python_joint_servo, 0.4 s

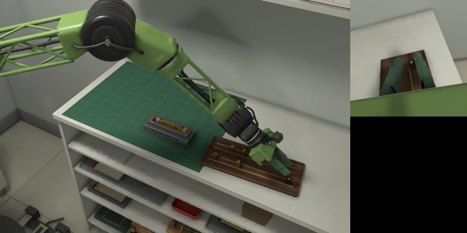R joints 12 72 65 -110 24 -52, 1209 -337 65, 63 -52 -58, -64 -77 0, 30. Torso joints 814. Base. Camera 664 -960 924, 20 73 -65, 97 -25 1
arm.servo_j([0.209, 1.262, 1.131, -1.922, 0.417, -0.901])
arm.gripper.move(0.030)
torso.move(0.814)
base.move(0.000, 0.000, 0.000)

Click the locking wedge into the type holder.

arm.servo_j([0.217, 1.303, 1.069, -1.901, 0.404, -0.933])
